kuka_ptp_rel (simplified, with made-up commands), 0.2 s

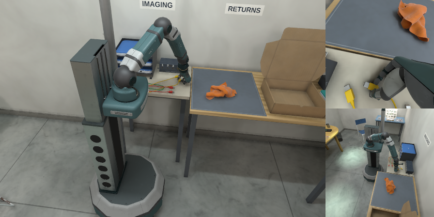R joints -59 53 93 22 88, 328 518 804, -44 43 -79, 76 -28 -58, 9, tips 13 16 125, 20 40 117, 6 40 64. Torso joints 649. Base. Camera 365 -939 1740, -9 76 -64, 99 14 2

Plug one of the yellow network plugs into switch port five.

PTP_REL {A1 -0.13, A2 -1.21, A3 7.67, A4 -17.11, A5 -5.22}
GRIP(0.0)
SET_thumb({thumb_x 5.4, thumb_y 1.7, thumb_z 1.6})
SET_index({index_x -0.1, index_y 2.1, index_z -1.3})
